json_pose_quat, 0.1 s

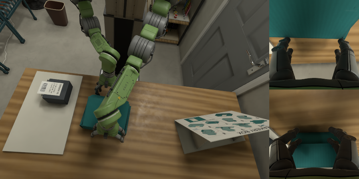R 455 -45 888, 30 -3 -95, 10 99 0, 80, tips 19 -48 147, 18 48 147, -18 48 147, -18 -47 146. L 683 -11 908, 14 -1 -99, 10 100 1, 126, tips 18 75 147, 18 -74 146, -18 -74 146, -18 74 147. Base. Camera 780 26 1637, -44 10 -89, -5 99 13
{"right": {"position": [0.455, -0.045, 0.888], "rotation": [0.154, 0.052, 0.987, -0.006], "gripper": 0.080, "thumb": [0.019, -0.048, 0.147], "index": [0.018, 0.048, 0.147], "middle": [-0.018, 0.048, 0.147], "ring": [-0.018, -0.047, 0.146]}, "left": {"position": [0.683, -0.011, 0.908], "rotation": [0.072, 0.048, 0.996, 0.000], "gripper": 0.126, "thumb": [0.018, 0.075, 0.147], "index": [0.018, -0.074, 0.146], "middle": [-0.018, -0.074, 0.146], "ring": [-0.018, 0.074, 0.147]}, "base": [0.000, 0.000, 0.000]}

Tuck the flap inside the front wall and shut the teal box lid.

{"right": {"position": [0.466, -0.046, 0.906], "rotation": [0.178, 0.052, 0.983, -0.007], "ring": [-0.018, -0.047, 0.147]}, "left": {"position": [0.681, -0.011, 0.905], "rotation": [0.069, 0.053, 0.996, -0.002], "gripper": 0.118, "thumb": [0.018, 0.071, 0.148], "index": [0.018, -0.073, 0.147], "ring": [-0.018, 0.074, 0.146]}}
